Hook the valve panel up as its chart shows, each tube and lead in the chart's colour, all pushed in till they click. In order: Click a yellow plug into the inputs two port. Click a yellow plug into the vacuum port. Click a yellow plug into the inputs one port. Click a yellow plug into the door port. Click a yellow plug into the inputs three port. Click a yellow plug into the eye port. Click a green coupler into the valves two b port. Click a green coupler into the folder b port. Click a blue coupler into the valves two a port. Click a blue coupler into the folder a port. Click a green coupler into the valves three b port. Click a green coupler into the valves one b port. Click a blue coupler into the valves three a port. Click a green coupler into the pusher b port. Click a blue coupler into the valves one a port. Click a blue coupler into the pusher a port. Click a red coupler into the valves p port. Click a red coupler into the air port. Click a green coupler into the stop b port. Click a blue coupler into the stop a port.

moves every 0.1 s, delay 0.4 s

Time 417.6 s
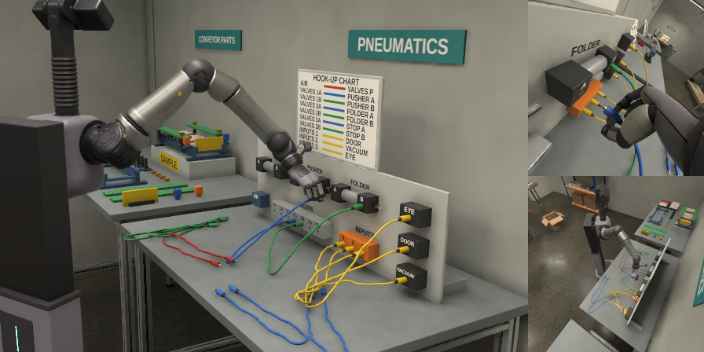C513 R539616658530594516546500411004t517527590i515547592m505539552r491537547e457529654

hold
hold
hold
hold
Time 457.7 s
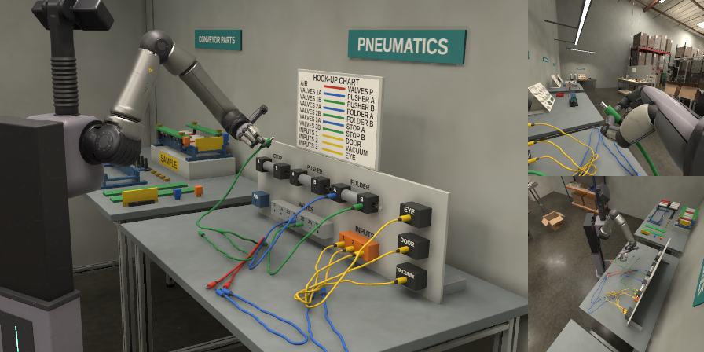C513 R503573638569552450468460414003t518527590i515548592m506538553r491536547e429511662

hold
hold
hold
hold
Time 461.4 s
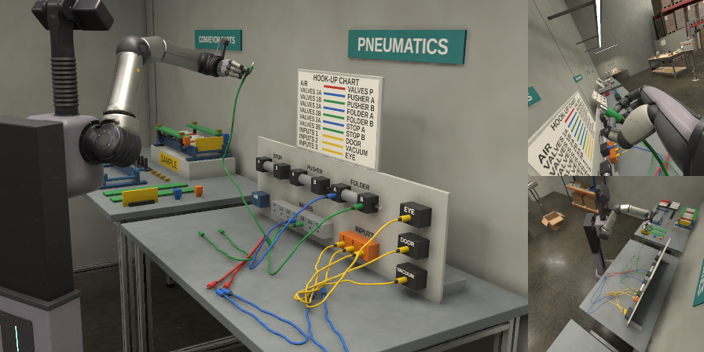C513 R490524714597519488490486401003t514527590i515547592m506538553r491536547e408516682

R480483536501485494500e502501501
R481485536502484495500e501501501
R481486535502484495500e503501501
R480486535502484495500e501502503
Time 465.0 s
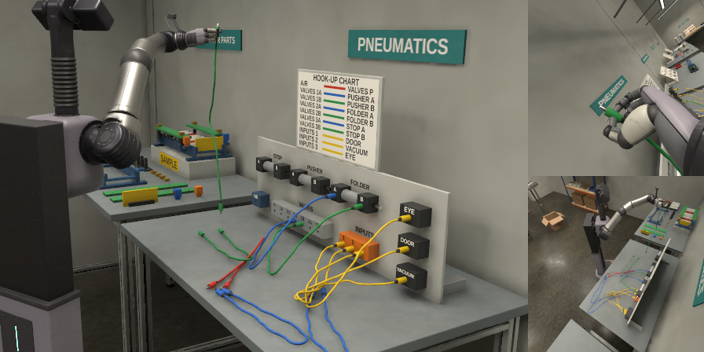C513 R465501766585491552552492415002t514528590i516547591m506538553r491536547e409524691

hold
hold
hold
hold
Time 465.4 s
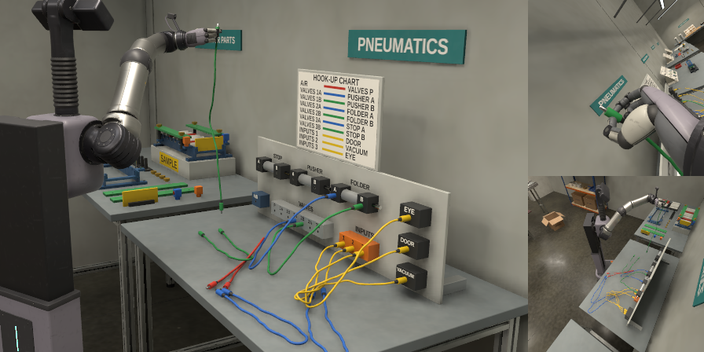C513 R465501766585491552552491415002t514528590i516547591m506538553r491536547e409524691

hold
hold
hold
hold
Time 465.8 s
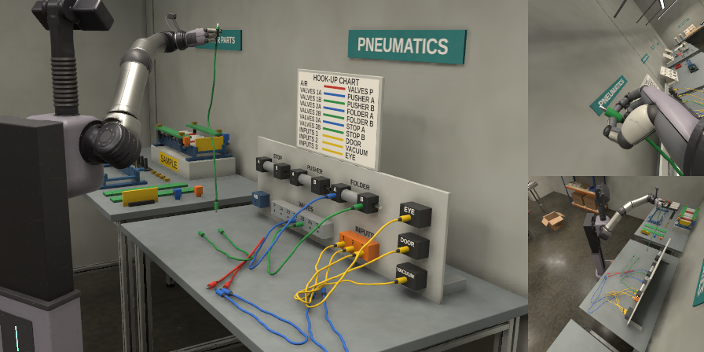C513 R465501766585491552552491415002t514528590i516547591m506538553r491536547e409524691

hold
hold
hold
hold
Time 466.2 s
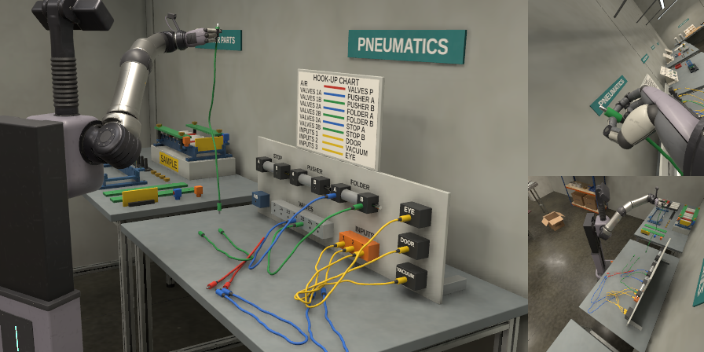C513 R465501766585491552552491415002t514528590i516547591m506538553r491536547e409524691

hold
hold
hold
hold
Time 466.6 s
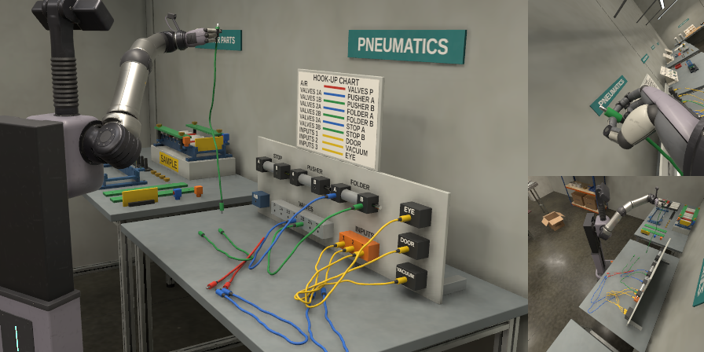C513 R465501766585491552552491415002t514528590i516547591m506538553r491536547e409524691

hold
hold
hold
hold
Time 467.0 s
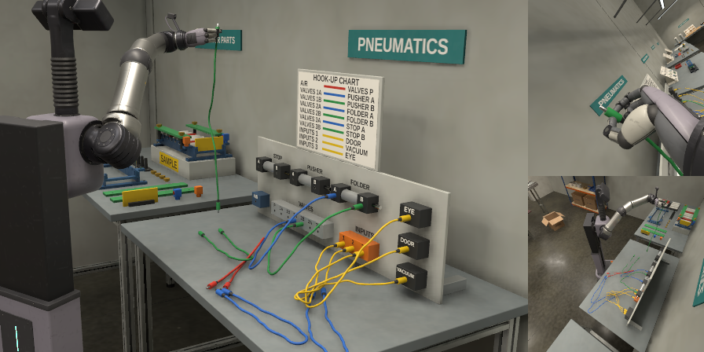C513 R465501766585491552552491415002t514528590i516547591m506538553r491536547e409524691

hold
hold
hold
hold
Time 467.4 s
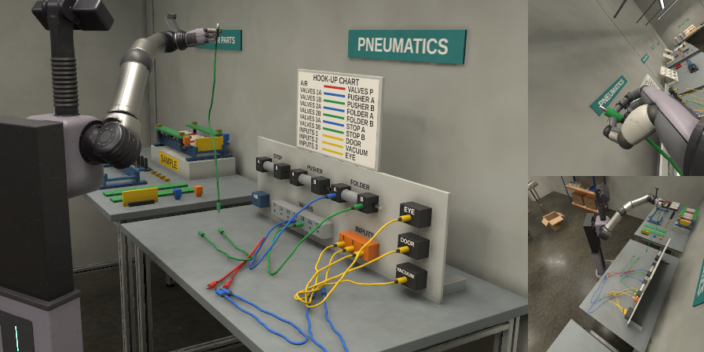C513 R465501766585491552552491415002t514528590i516547591m506538553r491536547e409524691

Rt506523484i505479484
hold
hold
hold
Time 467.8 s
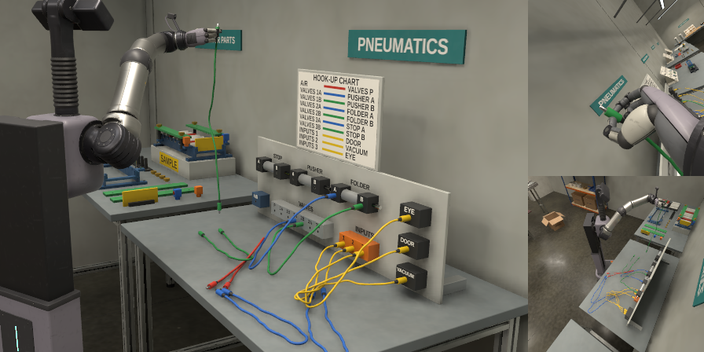C513 R465501766585491552552491415002t514528590i516547591m506538553r491536547e409524691

hold
Rt502522486i506478482
hold
hold
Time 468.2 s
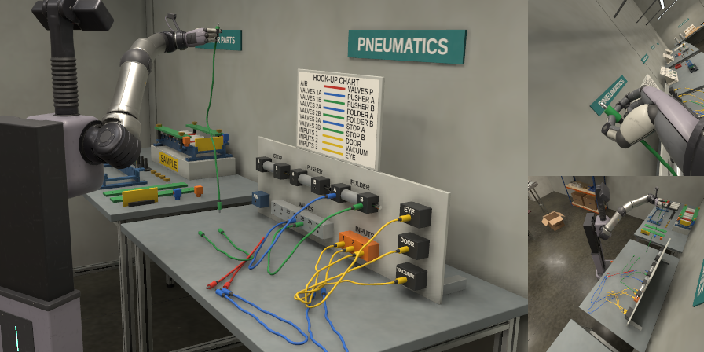C513 R465501766585491552552491415002t518529589i515548592m506538553r491536547e409524691

hold
hold
Rt500522487
hold
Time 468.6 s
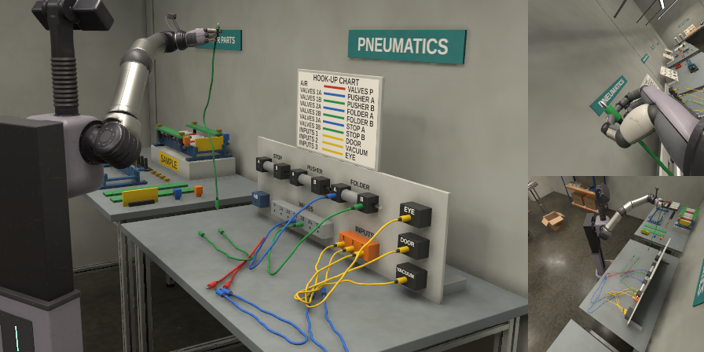C513 R465501766585491552552491415001t518529589i515548592m506538553r491536547e409524691

hold
hold
hold
hold
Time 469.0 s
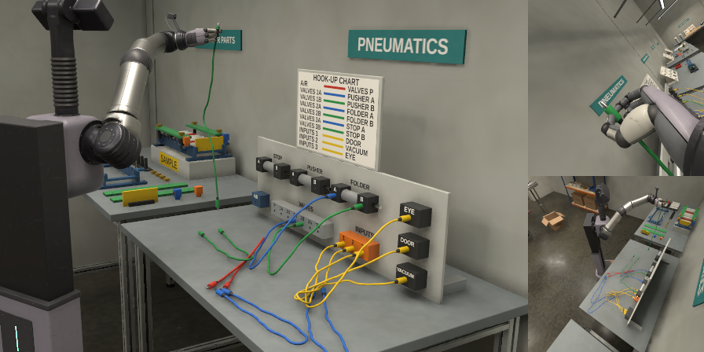C513 R465501766585491552552491415002t517529589i515548592m506538553r491536547e409524691

hold
hold
hold
hold
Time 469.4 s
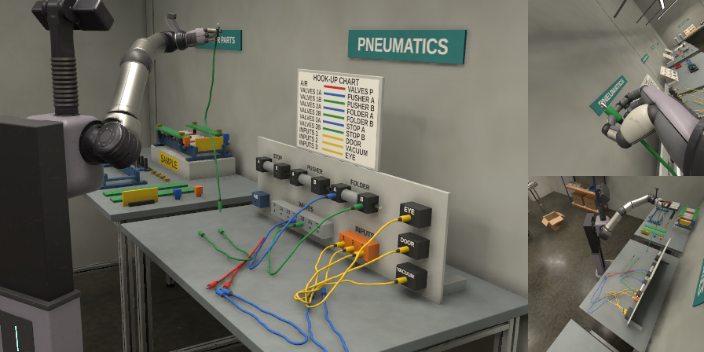C513 R465501766585491552552491415002t517529589i515548592m506538553r491536547e409524691

hold
hold
hold
Rt501522487i506478481
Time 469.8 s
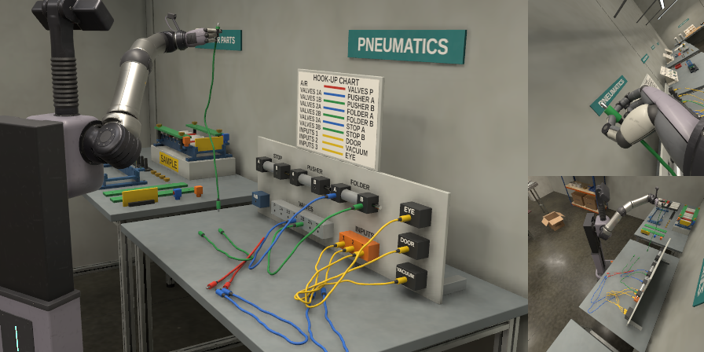C513 R465501766585491552552491415002t517529589i515548592m506538553r491536547e409524691

hold
hold
hold
hold
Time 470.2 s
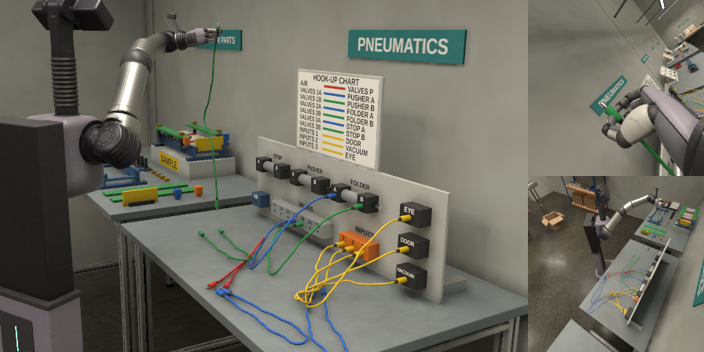C513 R465501766585491552552491415002t517529589i515548592m506538553r491536547e409524691

hold
hold
hold
hold
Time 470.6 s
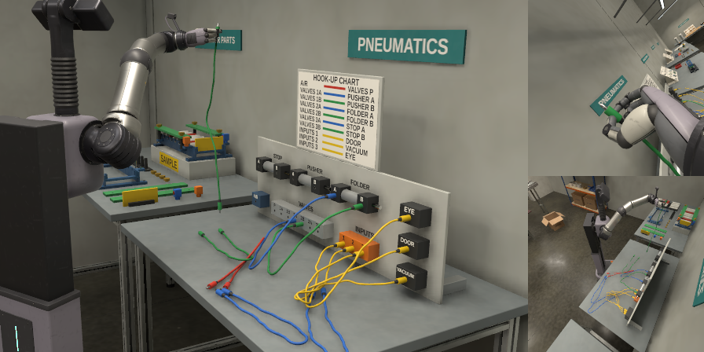C513 R465501766585491552552491415002t515529589i515548592m506538553r491536547e409524691

hold
hold
hold
hold
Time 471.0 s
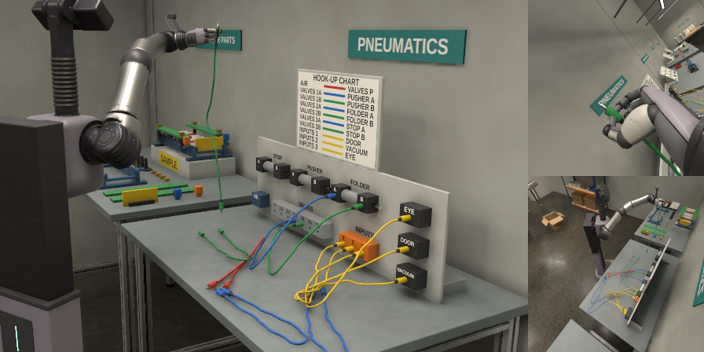C513 R465501766585491552552491415002t515529589i515548592m506538553r491536547e409524691

hold
hold
Ri506477480
hold
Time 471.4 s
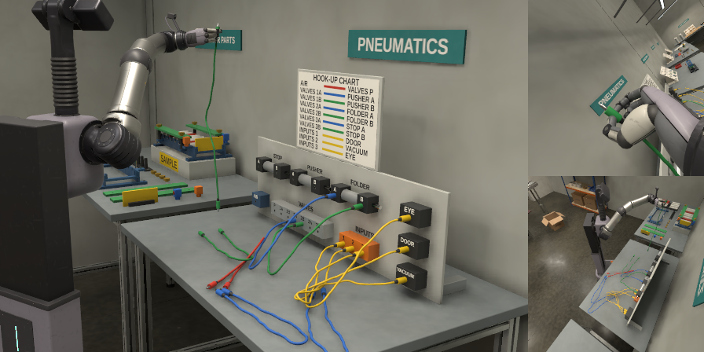C513 R465501766585491552552491415002t515529589i515548592m506538553r491536547e409524691

hold
hold
hold
hold
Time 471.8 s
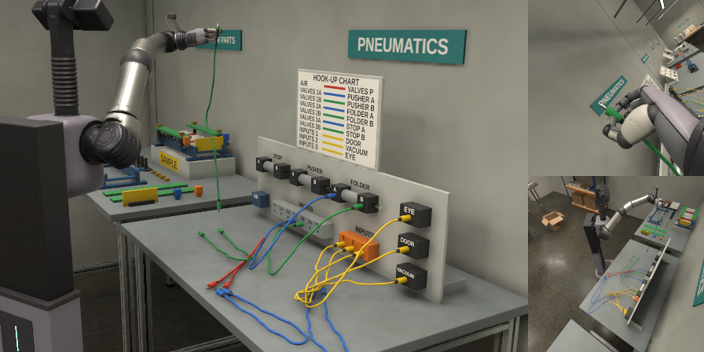C513 R465501766585491552552491415002t515528589i515548592m506538553r491536547e409524691

hold
hold
hold
hold
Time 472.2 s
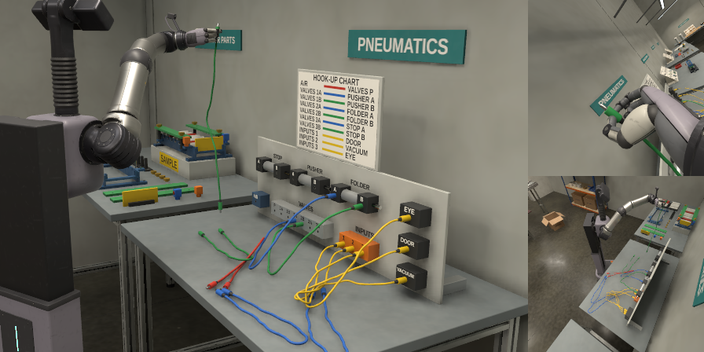C513 R465501766585491552552491415002t515528589i515548592m506538553r491536547e409524691

hold
hold
hold
hold
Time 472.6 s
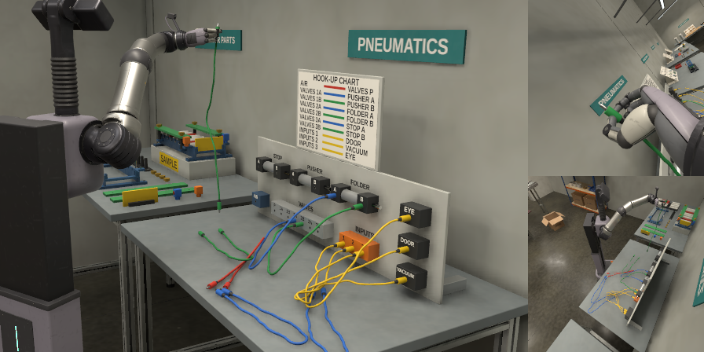C513 R465501766585491552552491415002t515528589i515548592m506538553r491536547e409524691

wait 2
Rt502522487i506477479
Re507500499
Re512500499
Re515501499
R499499500e514503500
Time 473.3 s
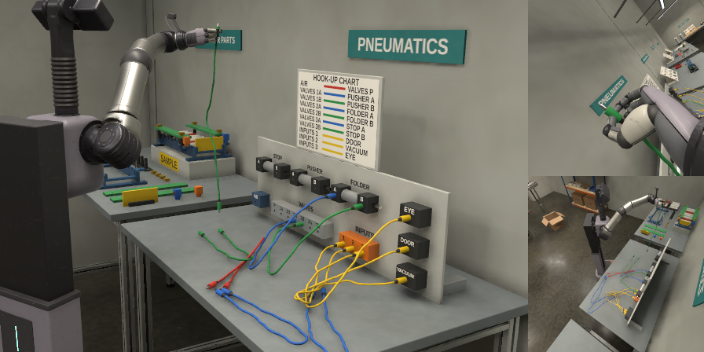C513 R465501766585491552552491415002t515528589i515547592m506538553r491536547e409524691

R498500501e510504502
R498501503e506506504
R496502506
R495504508t506522487i506478481
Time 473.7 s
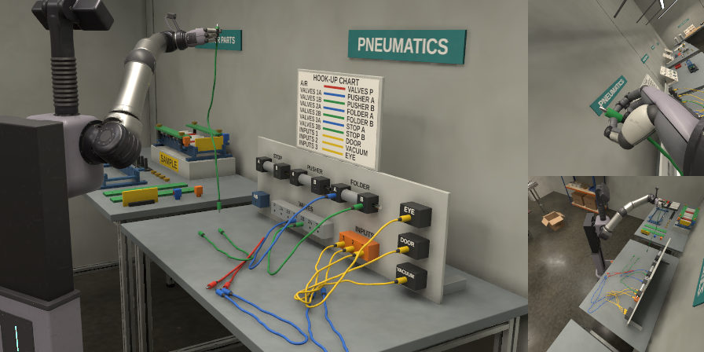C513 R465501766585491552552491415002t512528590i516547591m506538553r491536547e413524691

R494505510
R494505511499500500500
R494505512
R494506512t505520489i505480483
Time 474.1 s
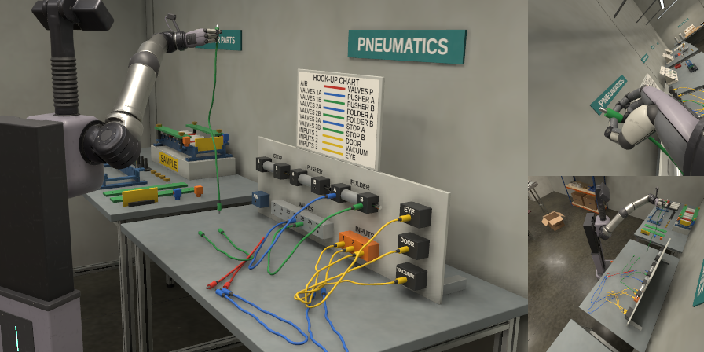C513 R464502767585491552552492415002t512528590i516547591m506538553r491536547e414527693

R494507510500500501500t505516492i504483487m500501499
R495507508t504512495i503486490m500501498r500501499
R498509502499500501500t504510496i503488492m500500499
R502513495499501502500
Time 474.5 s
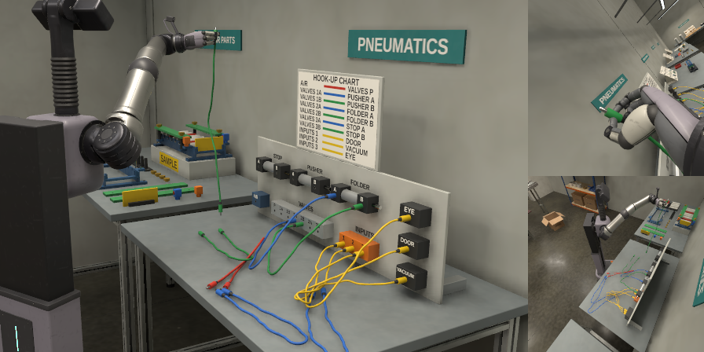C513 R463504772585492552552491415002t512528590i516547591m506538553r491536547e412533698

R507517487499502503500t502512495m500500501r500499500
R509519482499502503500
R510520479498502503500i502489493r500500501
R511522477498502503500t502515493i503487492r500500501
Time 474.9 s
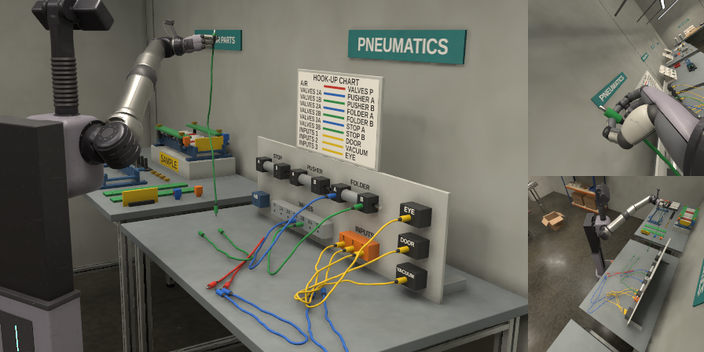C513 R462507774585494552552491415004t515526591i516546591m506538552r491537546e412535700

R513524473497503504500t502518491i503485490e514478475
R515526468496503506500t503520489i503483488e516479473
R518528461495504507500t504522487i504482486
R521529455494504508500t504524485i504480484
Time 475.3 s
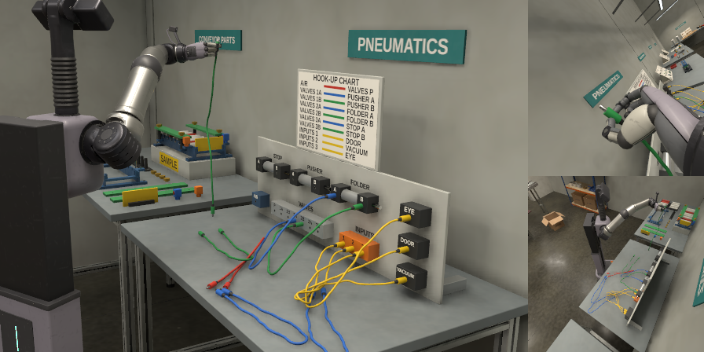C513 R466515767586497550550491414004t514526591i516546591m506538552r491536547e417527692

R522531452493504508500t504525484i505479483
R523532451493504508500t504524484
R522532451493504508500
R523532452494504508500
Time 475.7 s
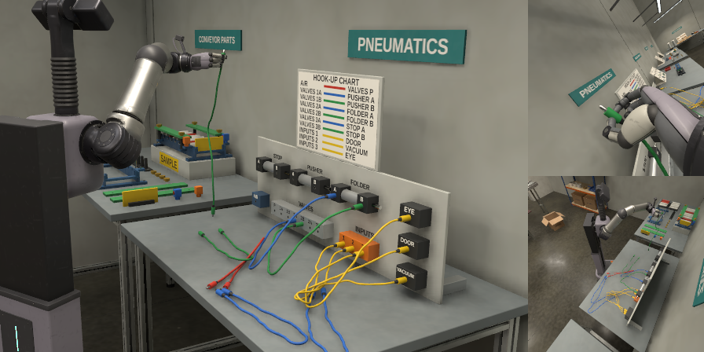C513 R472525755588506547547490413003t514527591i516546591m506538552r491536547e423519682

R523532452494505508500
R523532452494505508500
R523532452493505509500
R522532452493505509500
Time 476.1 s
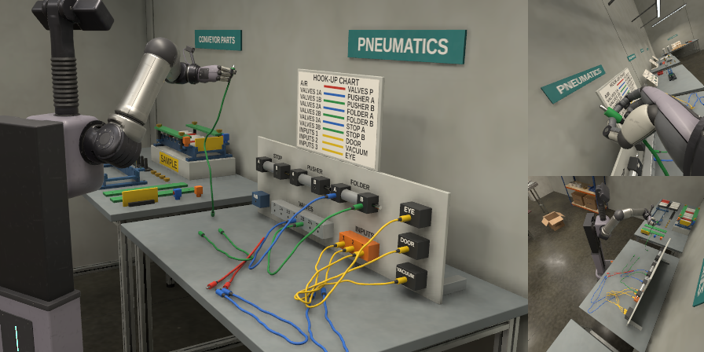C513 R480536738589517542545487412003t514527591i516547591m506538552r491536547e432515669

R521534454493504509500
R520536456493504509500
R518540460492503509500
R516544463490503510500
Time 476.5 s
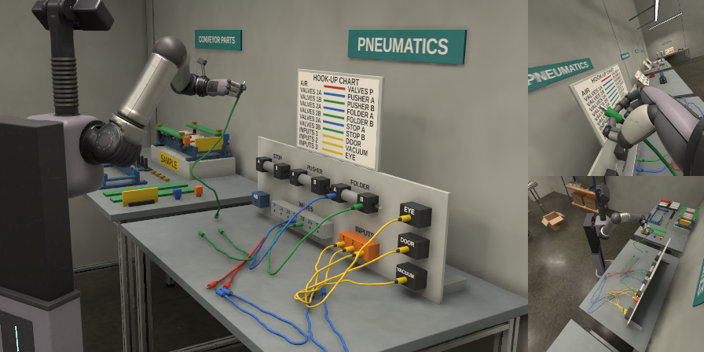C513 R488548721589529536541485410003t514528591i516547591m506538552r491536547e439515658

R514548466489502510500
R513550468489502511500
R512551469489502511500
R513551469489503510500
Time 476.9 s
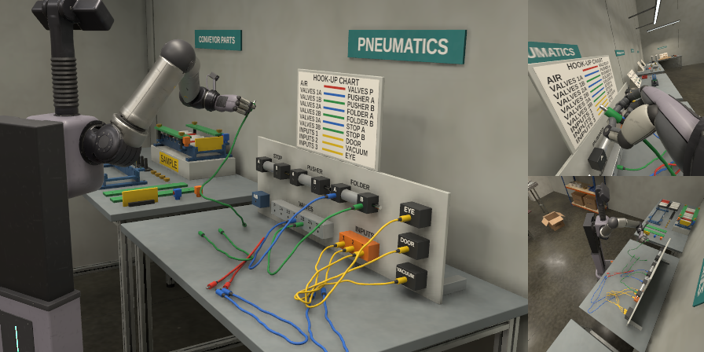C513 R495562707586541530540481410003t514528591i516547591m506538552r491536547e446518649

R513551469489503510500t504520488i504482488
R513552468489503510500t503516491i503486491m500500499r500501499
R512551469489503510500t503512494i502489494
R512552469489503510500r500500499
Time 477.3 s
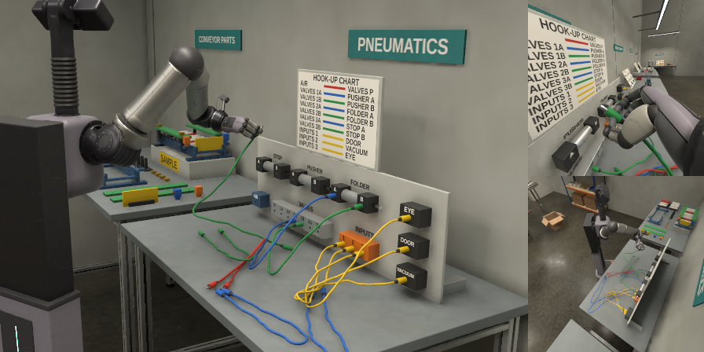C513 R500580695581555521541474412003t514528591i516547591m506538552r491536547e452522646

R513551470489503510500r500499500
R514552471489503510500
R515551475490504510500
R515552479491504510500m500500501
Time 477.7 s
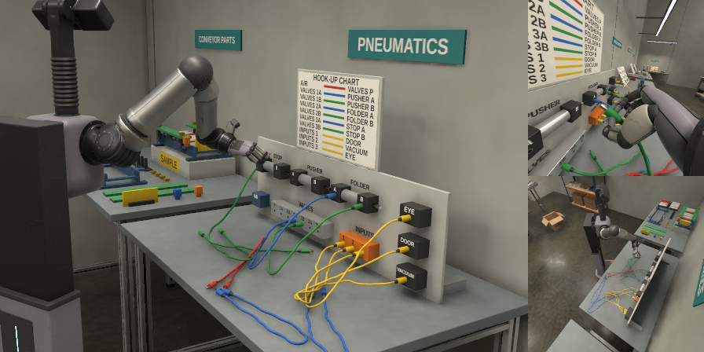C513 R505600683573568509541467415004t515527591i516547592m506538551r491537546e458528646

R517551484492505509500t502515492i502487492
R518552486493504509500t502518490i502485490e517535512
R518551488494505509500t502520488i503483488
R519550489494504509500t503522486i505482486
